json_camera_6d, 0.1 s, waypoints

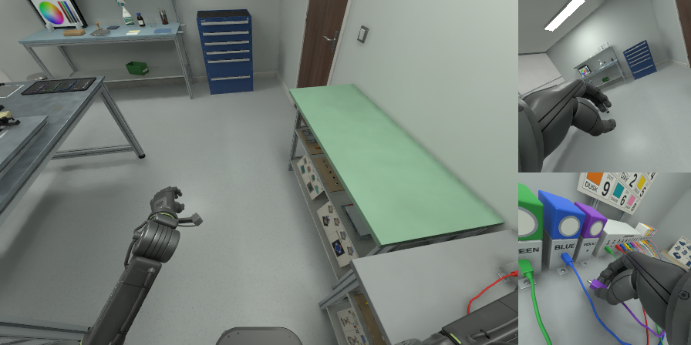R 665 389 440, 31 60 74, 60 48 -64, 7, tips 13 29 104, 19 49 106, 5 49 104, -8 36 47, -18 35 43. L -237 84 595, 3 18 98, 47 86 -17, 21, tips 12 -23 104, 20 -56 105, 6 -56 105, -8 -34 55, -18 -33 50. Base. Head 0 48. Camera 1513, 0 -67 -74
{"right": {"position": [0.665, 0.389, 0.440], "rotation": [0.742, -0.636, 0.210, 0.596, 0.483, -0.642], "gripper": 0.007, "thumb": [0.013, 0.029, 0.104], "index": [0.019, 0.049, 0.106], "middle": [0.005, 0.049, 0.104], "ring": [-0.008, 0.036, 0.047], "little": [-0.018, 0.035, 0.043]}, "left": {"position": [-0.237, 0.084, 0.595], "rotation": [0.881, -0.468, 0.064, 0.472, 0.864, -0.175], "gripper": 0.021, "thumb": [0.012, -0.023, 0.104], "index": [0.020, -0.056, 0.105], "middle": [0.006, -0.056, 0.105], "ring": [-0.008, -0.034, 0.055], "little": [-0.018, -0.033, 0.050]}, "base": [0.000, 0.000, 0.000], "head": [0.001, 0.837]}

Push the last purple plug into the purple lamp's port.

{"right": {"position": [0.678, 0.408, 0.422], "rotation": [0.863, -0.497, 0.084, 0.414, 0.603, -0.682], "gripper": 0.000, "thumb": [0.017, 0.053, 0.093], "index": [0.017, 0.034, 0.100], "middle": [0.005, 0.039, 0.100], "ring": [-0.008, 0.036, 0.047], "little": [-0.018, 0.034, 0.043]}, "left": {"position": [-0.237, 0.084, 0.595], "rotation": [0.878, -0.474, 0.066, 0.478, 0.862, -0.171], "gripper": 0.021, "thumb": [0.012, -0.023, 0.104], "index": [0.020, -0.056, 0.105], "middle": [0.006, -0.056, 0.105], "ring": [-0.008, -0.034, 0.055], "little": [-0.018, -0.033, 0.050]}, "base": [0.001, -0.001, 0.001], "head": [0.001, 0.837]}
